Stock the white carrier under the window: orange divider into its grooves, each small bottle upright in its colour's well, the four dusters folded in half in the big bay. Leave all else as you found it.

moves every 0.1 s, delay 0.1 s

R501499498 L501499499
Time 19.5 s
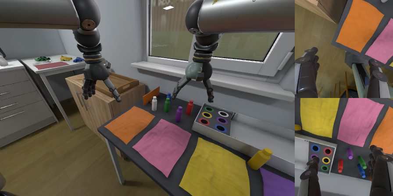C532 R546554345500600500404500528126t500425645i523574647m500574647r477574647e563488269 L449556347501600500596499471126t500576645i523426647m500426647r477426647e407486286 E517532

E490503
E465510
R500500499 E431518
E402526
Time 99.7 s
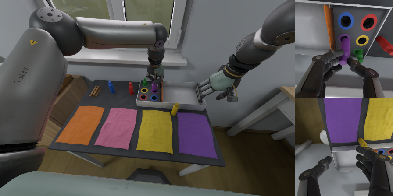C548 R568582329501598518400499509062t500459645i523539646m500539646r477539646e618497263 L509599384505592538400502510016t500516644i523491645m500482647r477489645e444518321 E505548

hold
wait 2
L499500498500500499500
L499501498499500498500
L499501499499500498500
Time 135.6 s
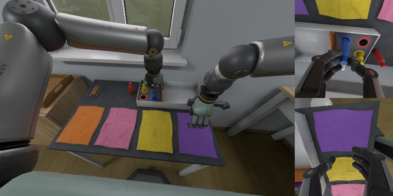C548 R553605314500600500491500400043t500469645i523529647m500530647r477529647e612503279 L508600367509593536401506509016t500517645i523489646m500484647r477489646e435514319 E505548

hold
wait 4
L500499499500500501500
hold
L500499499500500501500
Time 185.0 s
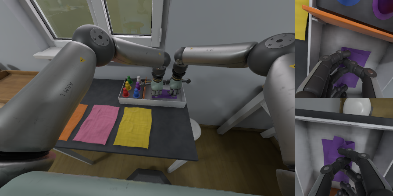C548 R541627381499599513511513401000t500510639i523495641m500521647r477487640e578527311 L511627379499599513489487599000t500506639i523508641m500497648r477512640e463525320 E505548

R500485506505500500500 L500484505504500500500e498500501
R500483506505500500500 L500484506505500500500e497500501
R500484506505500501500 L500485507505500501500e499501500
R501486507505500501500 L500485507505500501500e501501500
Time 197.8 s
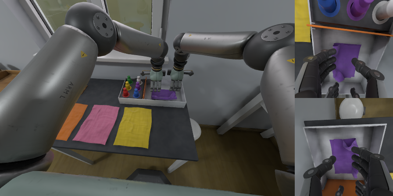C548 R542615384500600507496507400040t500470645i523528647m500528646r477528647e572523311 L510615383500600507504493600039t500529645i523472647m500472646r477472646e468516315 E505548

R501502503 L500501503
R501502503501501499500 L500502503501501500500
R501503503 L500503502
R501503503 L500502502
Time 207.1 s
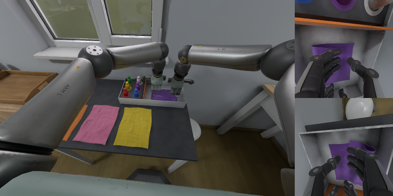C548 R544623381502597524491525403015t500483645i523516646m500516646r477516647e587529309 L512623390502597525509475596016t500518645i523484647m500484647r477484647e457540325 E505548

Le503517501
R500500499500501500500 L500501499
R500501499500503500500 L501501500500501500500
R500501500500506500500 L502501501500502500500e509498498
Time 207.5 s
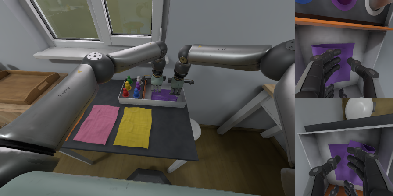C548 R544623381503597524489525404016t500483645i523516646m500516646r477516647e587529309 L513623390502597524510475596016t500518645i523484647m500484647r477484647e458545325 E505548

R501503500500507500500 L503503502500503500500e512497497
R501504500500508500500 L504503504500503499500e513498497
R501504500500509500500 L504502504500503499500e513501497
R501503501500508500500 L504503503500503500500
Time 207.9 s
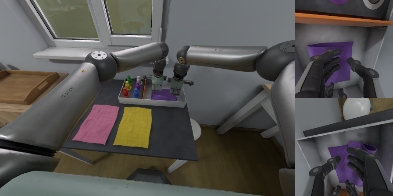C548 R545625382506597524478524406016t500483645i523516646m500516646r477516647e585531310 L515625392504597524514476596016t500518645i523484647m500484647r477484647e461543324 E505548

R501504500500508500500 L503504502501503500500
R501503501501508500500 L503503502501503500500
R500504500500507499500 L502504502500503500500
R500505499500505500500 L502505501
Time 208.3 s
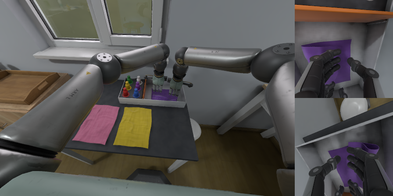C548 R545627382508597523467524409016t500483645i523516646m500516646r477516647e583533311 L516627394504597524518476595016t500518645i523484647m500484647r477484647e465544323 E505548

R500505499 L501505500
R500505499 L500505499
R500504499 L499504499
L498502498
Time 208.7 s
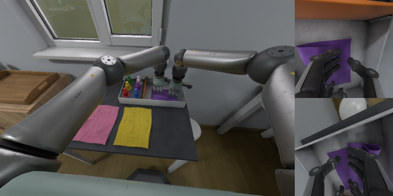C548 R546630382508597523465524409016t500483645i523516646m500516646r477516647e583535312 L517629394504597524519476595016t500518645i523484647m500484647r477484647e466546323 E505548

R499501499 L499501498
R499500499
hold
L498499498
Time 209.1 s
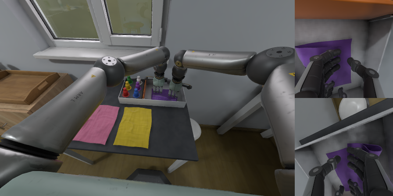C548 R546630383508597523465524409016t500483645i523516646m500516646r477516647e583535312 L517630394504597524519476595016t500518645i523484647m500484647r477484647e467546323 E505548

hold
hold
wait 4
L499499497
hold
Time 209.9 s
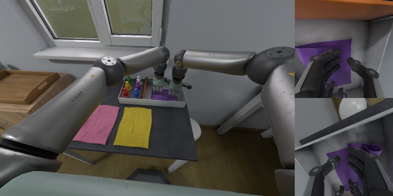C548 R546630383508597523465524409016t500483645i523516646m500516646r477516647e583535312 L517630394504597524519476595016t500518645i523484647m500484647r477484647e466546323 E505548

hold
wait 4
L499500499
hold
R500500499
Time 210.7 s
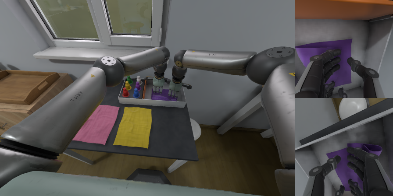C548 R546630383508597523465524409016t500483645i523516646m500516646r477516647e583535312 L517630394504597524519476595016t500518645i523484647m500484647r477484647e466547323 E505548

hold
L498500498
R499499499
hold
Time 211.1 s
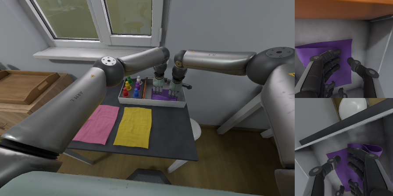C548 R546630383508597523465524409016t500483645i523516646m500516646r477516647e583535312 L517630394504597524519476595016t500518645i523484647m500484647r477484647e466547323 E505548

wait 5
L499500499
R500500499
hold
hold
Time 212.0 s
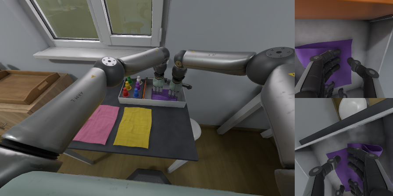C548 R546631383508597523465524409016t500483645i523516646m500516646r477516647e583535312 L517630394504597524519476595016t500518645i523484647m500484647r477484647e466547323 E505548

R499499499
L499500498
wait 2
R500500499
hold
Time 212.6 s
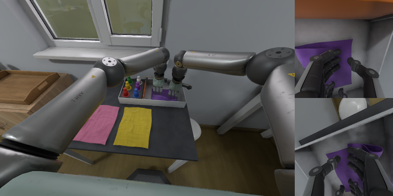C548 R546631383508597523465524409016t500483645i523516646m500516646r477516647e583535312 L517631394504597524519476595016t500518645i523484647m500484647r477484647e466547323 E505548

hold
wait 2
R499499499 L499500499
hold
L499500498
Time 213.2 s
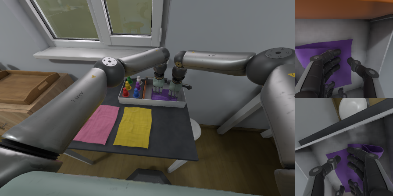C548 R546631383508597523465524409016t500483645i523516646m500516646r477516647e583535312 L517631394504597524519476595016t500518645i523484647m500484647r477484647e467547323 E505548

R499500499 L498500498
hold
R500500499
L499500498
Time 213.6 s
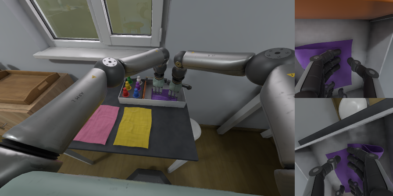C548 R546631383508597523465524409016t500483645i523516646m500516646r477516647e583536312 L517631394504597524519476595016t500518645i523484647m500484647r477484647e467547323 E505548

hold
R499499500 L499500499
R499500500
hold
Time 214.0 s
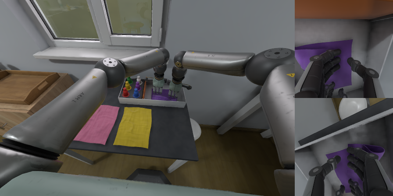C548 R546632383508597523465524409016t500483645i523516646m500516646r477516647e583536312 L517632395504597524519476595016t500518645i523484647m500484647r477484647e467548322 E505548

L499500498
hold
hold
R500500499 L499500499
hold
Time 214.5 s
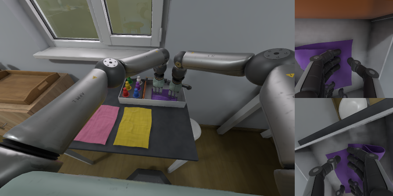C548 R546632383508597523465524409016t500483645i523516646m500516646r477516647e583536312 L517632395504597524519476595016t500518645i523484647m500484647r477484647e467548322 E505548

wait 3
R499499500
R499499502500498499500 L498500500
R499499504500497499500 L497500501500499500500
R498499505500497500500 L497499501
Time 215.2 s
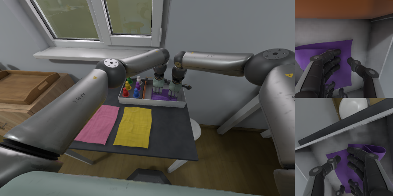C548 R546632384509597523467524409016t500483645i523516646m500516646r477516647e582536312 L517632395504597524518476595016t500518645i523484647m500484647r477484647e468548322 E505548

R498499505500497500500 L498499501501499499500
R499499504501497500500 L497500501501498499500
R499499504501497500500r500500499 L497500501
R499499504500497500500 L497499500500499500500
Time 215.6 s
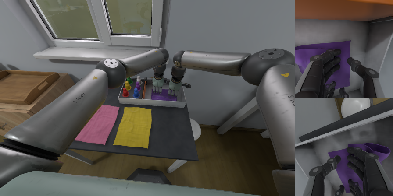C548 R545632386507597524471525408016t500483645i523516646m500516646r477516647e581536313 L516632396505597524516475596016t500518645i523484647m500484647r477484647e468548322 E505548

R499499505500497499500 L498499501500499500500i500499500
R498499505500497499500 L497499501
R498499505500497500500 L497499500501499500500
R499499504501497500500 L497499500
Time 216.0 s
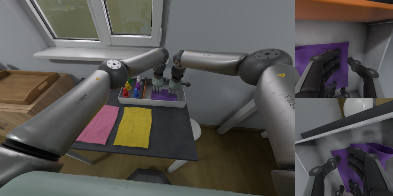C548 R545632389507597524476525406016t500483645i523516646m500516646r477515646e578537313 L515632397504597524515475596016t500518645i523484647m500484647r477484647e469549322 E505548

R499499499500500500500 L499499498
hold
hold
hold
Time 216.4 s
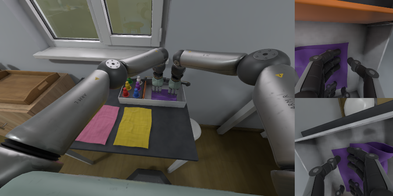C548 R545632389507597524476525406016t500483645i523516646m500516646r477516646e578537313 L515632398504597525514475596016t500518645i523484647m500484647r477484647e469549322 E505548

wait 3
R500499499500499500500 L499499497
R500499500501498500500 L498499498
R501499501501497500500
R501499502501496500500 L497499499501499500500
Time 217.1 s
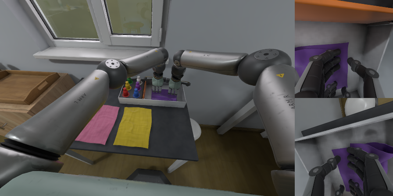C548 R545632390506597525479525406016t500483645i523516646m500516646r477516646e579537313 L515632398504597525514475596016t500518645i523484647m500484647r477484647e468549322 E505548

R501498503501495500500 L497499499
R500498503502494500500 L496499500502499500500
R500499503502494499500 L496499500
R501499504502495499500 L496499500501499499500i500501500
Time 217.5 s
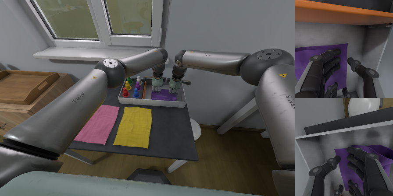C548 R545632392504596527487527405016t500483645i523516646m500516646r477516646e580537313 L514632398503596527513473595016t500518645i523484647m500484647r477484647e466548323 E505548

R500499505501497500500 L497499500501499499500
R500499505501498500500 L497499500
R499499504501498500500i500499500m500499500 L498499500501500500500
R499499504501498500500m500500501 L498499500502500500500
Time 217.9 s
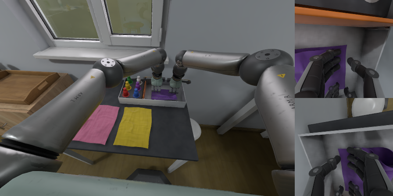C548 R546632394503596529491529405015t500483645i523516646m500516646r477516646e580537313 L514632399504596528512472595016t500518645i523484647m500484647r477484647e465548323 E505548

R499499504501498500500t500501500m500499500 L498499500
R499499504t500500501m500500501 L498499501
R500499504501499500500t500501500m500499500 L498499501501499500500
R500499505501498500500t500504498i500498499m500497499r500498499 L498499500
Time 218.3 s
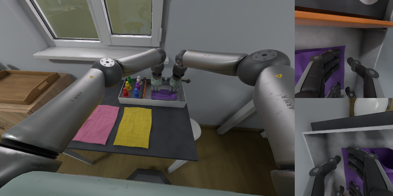C548 R545632397502595530493530405015t500483645i523515646m500516647r477516646e578538313 L513632400504595530512470595016t500518645i523484647m500484647r477484647e464548323 E505548

R500499505501498500500t500501500i500499501m500499500r500499501 L498499500
R499499504501498500500i500499500 L498499501501500500500
R500498504r500500501 L499499501
R500498505501499500500
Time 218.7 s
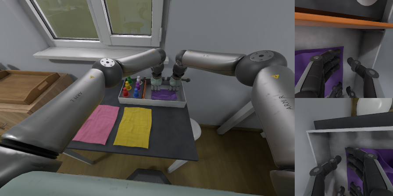C548 R546632399501595531495531405013t500484645i523514647m500515647r477515647e577538314 L513631401503595531511469594016t500518645i523484647m500484647r477484647e465548323 E505548

R499499505501498500500m500499500 L499499500501499500500
R499499504501498500500 L498499501
R500498503501499500500
R500499502501499499500 L498499499
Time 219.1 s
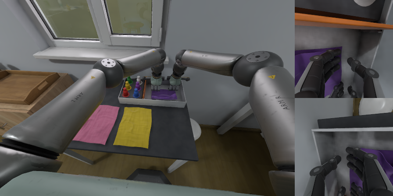C548 R546632401501595532497532405012t500484645i523514646m500514647r477515647e576539314 L513631402503595532510468594016t500518645i523484647m500484647r477484647e465549323 E505548

R499499501 L499500499
L499500499501500499500
L499499498
R500499499 L499499498500500500500
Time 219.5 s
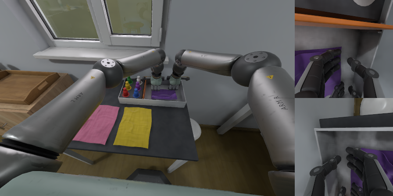C548 R545632402501595533498533405012t500484645i523514646m500514647r477515647e575539314 L513631402504595532510467594016t500518645i523484647m500484647r477484647e464549323 E505548

L499499498
hold
hold
R499497498 L498496498
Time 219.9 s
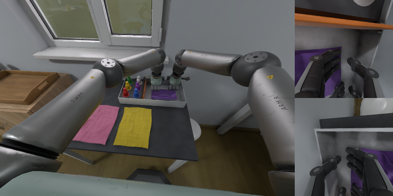C548 R545632402501595533498533405012t500484645i523514646m500514647r477515647e575539314 L513631402504595532510468594016t500518645i523484647m500484647r477484647e465549323 E505548

R500495498 L497493497
R500493497 L495487496
R500491495 L494482494t500501500i500498500m500498500r500498500
R500491494 L494480491499500500500
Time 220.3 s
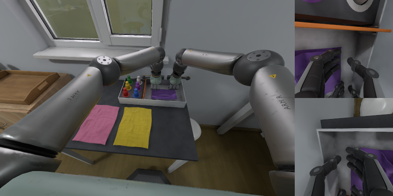C548 R546629401501594533498533406012t500484645i523514646m500514647r477515647e577537314 L511627401504595532510468594016t500518645i523484647m500484647r477484647e461545324 E505548

R500493492 L494480488498499500500
R499496490499501501500 L494480487498499500500t500503500i500497500m500498500r500497500
R500497489 L493480487497499501500t500502500i500499500m500499500r500499500e495486499
R499499488499501500500 L494480487497500501500t500504500i500496500m500497500r500497500e498482498
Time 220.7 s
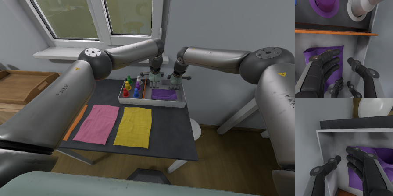C548 R546627398501595532497532405012t500484645i523514646m500514647r477515647e580535312 L509618396503596529509471595020t500520645i523482647m500482647r477481647e456539325 E505548

R499500488499501500500 L494481487497499500500t500501500i500499500m500499500r500499500e497481498
R499500488498501500500 L494482488497499500500t500504500i500496500m500496500r500496500e497482497
R499500489498501500500 L495483489t500501500i500499500m500499500r500499500e499483497
R499500492 L496487492498500500500t500503500i500497500m500497500r500497500e500488497
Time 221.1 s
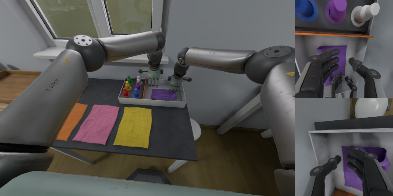C548 R546628393501595530496530405012t500484645i523514646m500514647r477515647e582534312 L507611391502597526509474596026t500523645i523479647m500479647r477479647e453530324 E505548

R500500495 L497492494e501492498
R500499497
L499499498
hold
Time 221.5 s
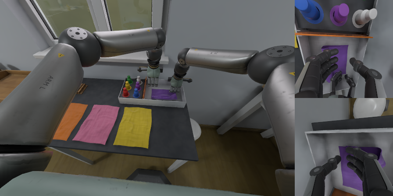C548 R546628392501596529496529405012t500484645i523514646m500514647r477515647e583534311 L506609390503597524509476597029t500524645i523477647m500477647r477477647e452527323 E505548

hold
R500500499
R500502499
R500504499
R499505499
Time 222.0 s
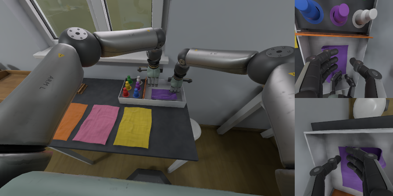C548 R546629392501596529496529405012t500484645i523514646m500514647r477515647e583535312 L506609390503597524509476597029t500524645i523477647m500477647r477477647e452527323 E505548

R499505499
R499505499
R500504499
R500503499
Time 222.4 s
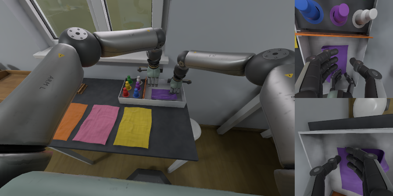C548 R546632392501596529496529405012t500484645i523514646m500514647r477515647e583536312 L507609390502597524509476597029t500524645i523477647m500477647r477477647e452527323 E505548

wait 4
Rr500499500
hold
hold
hold
R499499500
R500499502
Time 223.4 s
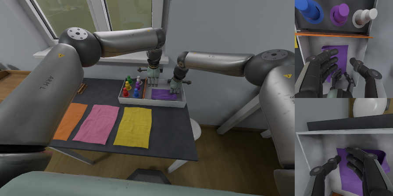C548 R546632392501596529496529405012t500484645i523514646m500514647r477514647e583537312 L507609390502597524509476597029t500524645i523477647m500477647r477477647e452527323 E505548

R500499503m500501499
R499499503
R499499503
R500499503
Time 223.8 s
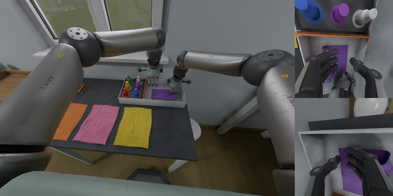C548 R546632394501596529496529405013t500484645i523514646m500514646r477514647e581537313 L507609390502597524509476597029t500524645i523477647m500477647r477477647e452527323 E505548

R500499503m500500501
R500499503
R500499503r500501500
R499499502
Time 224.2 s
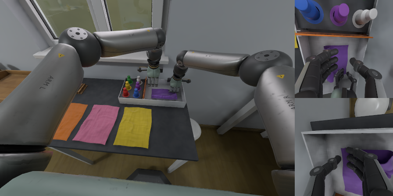C548 R546632396501596529496529405013t500484645i523514646m500515647r477514647e580538313 L507609390502597524509476597029t500524645i523477647m500477647r477477647e452527323 E505548

R499499501
R500499500m500499500
hold
hold
R500497499 L499497498
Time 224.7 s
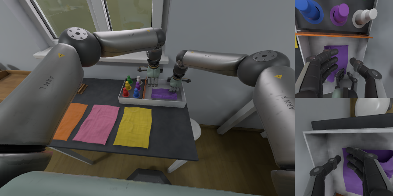C548 R546632397501596529496529405012t500484645i523514646m500514647r477514647e579538313 L506609390503597524509476597029t500524645i523477647m500477647r477477647e452527323 E505548

R499494498 L498495497
R498489497 L497492495499499500500e503491497
R498485495 L496489493
R497480492499501500500 L494486491499500501500
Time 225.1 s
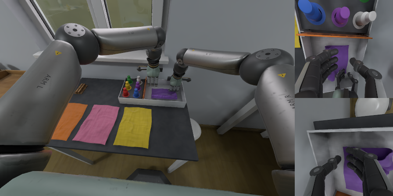C548 R545628396501596529495529405012t500484645i523514646m500514647r477515647e580535313 L506606388502597523508477597029t500524645i523477647m500477647r477477647e451524322 E505548

R495476490 L492486489498500501500e496488496
R493473486497501500500 L489487485497500500500e490484495
R492471482496502501500 L485489481497500500500t500501500
R489470478495502501500 L481495477497500500500
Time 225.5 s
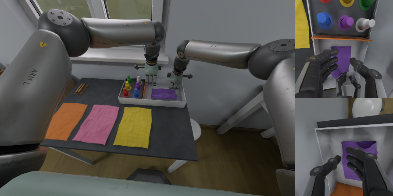C548 R543617390501597526493526404012t500484645i523514646m500514647r477515647e581528311 L501601382502598520508480598030t500525645i523477647m500477647r477477647e446517320 E505548

R486472476495502500500t500499500i500502500m500502500r500501500e494482496 L479499475497500500500i500499500m500499500r500499500e475493498
R481479473495501500500e493484497 L478501474497500501500e475492496
R478488470495500500500 L478501473497500501500e476494496
R476494469496500500500t500497500i500503500m500503500r500503500 L479502473496500500500e478491494
